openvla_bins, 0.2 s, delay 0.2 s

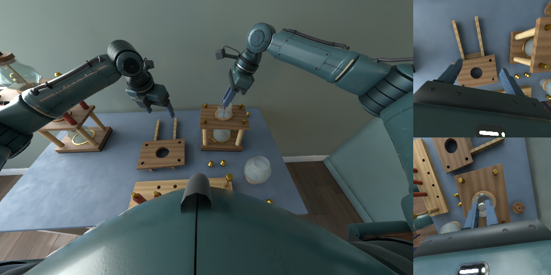R 71 -135 511, -34 60 72, 1 -77 64, 16. L -172 -95 510, 8 43 90, 96 22 -19, 84. Base. Head -3 50. Camera 532, 0 -64 -77

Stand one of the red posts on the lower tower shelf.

128 124 123 128 128 128 93 128 128 128 128 128 128 196 128 128 128 128 128
